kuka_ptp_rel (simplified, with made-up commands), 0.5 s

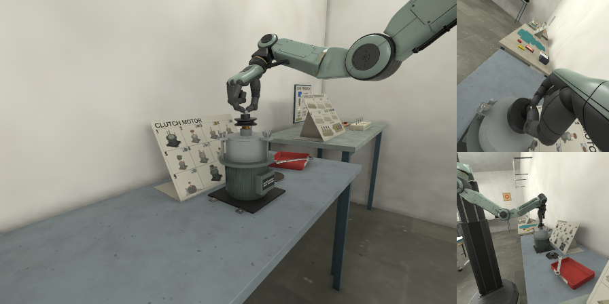R joints -63 45 67 45 -105 -75, 236 623 289, -9 5 -100, -88 46 10, 4, tips 22 38 128, 25 69 130, 8 53 80, -13 49 72. Torso joints 705. Base. Camera -434 366 337, 88 42 -24, 42 -91 -4

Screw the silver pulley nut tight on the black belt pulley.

PTP_REL {A1 -2.44, A2 -13.38, A3 24.93, A4 -15.99, A5 14.11, A6 37.15}
GRIP(0.0)
SET_thumb({thumb_x 0.0, thumb_y 1.2, thumb_z -0.7})
SET_index({index_x 0.2, index_y -2.8, index_z -1.2})
SET_middle({middle_x 0.0, middle_y 0.5, middle_z -1.6})
SET_ring({ring_x 0.0, ring_y 1.0, ring_z -3.0})
